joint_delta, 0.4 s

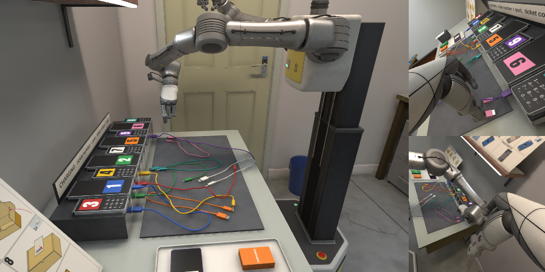R joints 81 68 -27 102 -72 93 -160, 477 -170 519, -13 13 -98, 72 69 0, 12, tips 16 31 122, 18 71 124, 7 47 80, -11 44 71. L joints 93 23 -103 60 -93 98 -29, 664 102 96, 6 3 -100, 11 -99 -2, 13, tips 16 -30 122, 18 -71 124, 7 -47 80, -11 -43 71. Torso joints 771. Base. Camera 516 1117 487, -1 -91 -41, -100 1 0

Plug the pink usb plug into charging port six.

R500499499498499500499499t500499500i500500500m500500500r500500500 L491511494602473464475499t500499500i499500500m500500500r500500500 B500500500
